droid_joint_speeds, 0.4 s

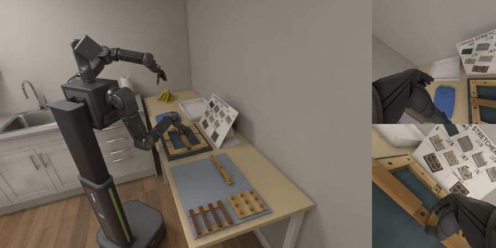R joints 6 2 1 97 -16 -80 39, 486 -269 889, -10 8 -99, 76 -64 -13, 25, tips 13 21 104, 18 58 106, 3 58 105, -11 58 102, -23 54 92. L joints 123 1 -111 82 88 -69 82, 551 -90 1277, 0 0 -100, -100 0 0, 81, tips 13 10 103, 18 -89 104, 3 -90 105, -11 -90 102, -24 -88 86. Torso joints 883. Base. Camera -558 -986 1682, 74 48 -48, 50 -86 -8

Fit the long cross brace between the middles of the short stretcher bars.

[0.06, -0.01, 0.04, -0.16, 0.07, 0.00, 0.00, 0.88, 0.000, 0.000, 0.000, 0.000, 0.000, 0.000, 0.000, 0.000, 0.000, 0.000, 0.000, 0.000, 0.000, 0.000, 0.000, 0.00, 0.00, 0.00, 0.00, 0.00, 0.00, 0.00, 0.00, 0.000, 0.000, 0.000, 0.000, 0.000, 0.000, 0.000, 0.000, 0.000, 0.000, 0.000, 0.000, 0.000, 0.000, 0.000, 0.000, 0.000, 0.000, 0.000]
